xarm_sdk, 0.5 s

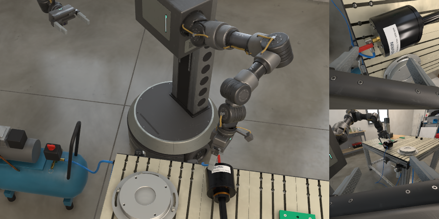R 476 -112 1048, -15 99 -7, 98 16 13, 110. L 362 699 911, 33 14 -93, 85 39 36, 109. Camera 1070 1290 2277, -39 -50 -77, -80 60 2
right.set_servo_cartesian([475.5, -111.9, 1047.7, 117.2, -81.3, 161.9])
right.set_gripper_position(850)
left.set_servo_cartesian([362.3, 698.7, 911.3, 159.2, 0.7, 114.7])
left.set_gripper_position(843)

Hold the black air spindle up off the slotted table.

right.set_servo_cartesian([475.5, -111.7, 1047.7, 117.3, -81.3, 161.9])
left.set_servo_cartesian([356.6, 738.6, 928.5, 153.3, -2.9, 93.8])
left.set_gripper_position(848)
